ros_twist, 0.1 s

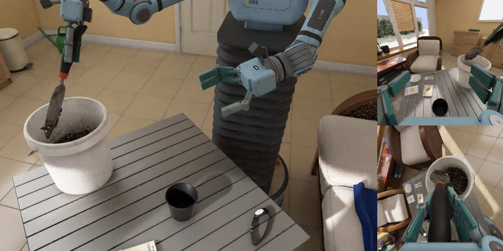R 522 -504 424, 46 -7 -89, -82 -42 -39, 30. L 610 -77 415, 56 -79 -25, -82 -57 1, 120. Camera 1184 37 806, -74 -22 -63, -27 96 -1

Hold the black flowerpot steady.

right_twist: {linear: {x: 0.000, y: 0.000, z: 0.000}, angular: {x: 0.00, y: 0.00, z: 0.00}}
right_gripper: {position: 0.001}
left_twist: {linear: {x: 0.000, y: 0.000, z: 0.000}, angular: {x: 0.00, y: 0.00, z: 0.00}}
left_gripper: {position: 0.120}
